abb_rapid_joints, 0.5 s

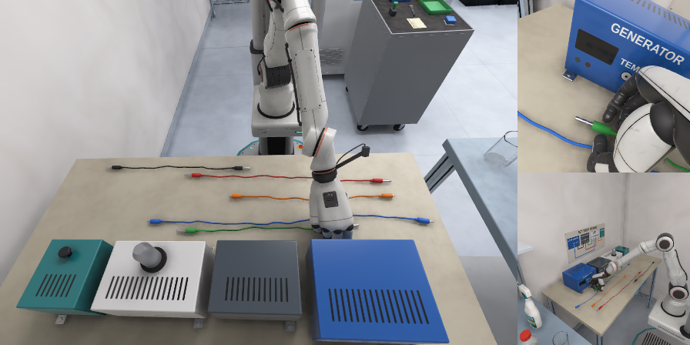R joints -13 17 115 22 12 -10, 651 195 847, -1 24 -97, 100 3 -1, 11, tips 25 44 154, 25 90 156, 9 62 105, -14 57 94, -30 55 84. Torso joints 427. Base. Camera 955 -2 1564, -58 -7 -81, -3 100 -6
MoveAbsJ [-13.1,17.4,114.7,22.0,11.7,-9.8], vmax, fine, tool0;
g_MoveTo 10.8;
Set_thumb [25.1,43.8,154.2];
Set_index [24.9,89.7,156.0];
Set_middle [9.0,62.1,104.9];
Set_ring [-14.0,57.1,93.9];
Set_little [-30.3,55.3,84.4];
Set_torso [426.8];
Set_base [0.0,0.0,0.0];

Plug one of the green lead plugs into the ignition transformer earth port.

MoveAbsJ [-15.9,17.9,113.8,-14.9,12.6,24.8], vmax, fine, tool0;
g_MoveTo 12.6;
Set_thumb [23.9,42.9,154.9];
Set_index [24.0,90.8,156.5];
Set_middle [8.7,62.5,105.1];
Set_ring [-14.2,58.0,93.1];
Set_little [-29.8,55.6,83.9];
Set_base [0.0,-0.1,0.0];
